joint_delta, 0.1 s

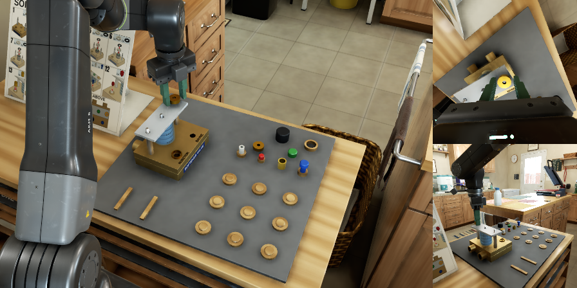R joints -19 46 74 0 60 136, 613 121 975, 0 0 -100, 89 -46 0, 38. Torso joints 508. Base. Camera -120 -365 1677, 63 32 -71, 44 -90 -1

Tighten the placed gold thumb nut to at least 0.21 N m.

R499500500499501247500
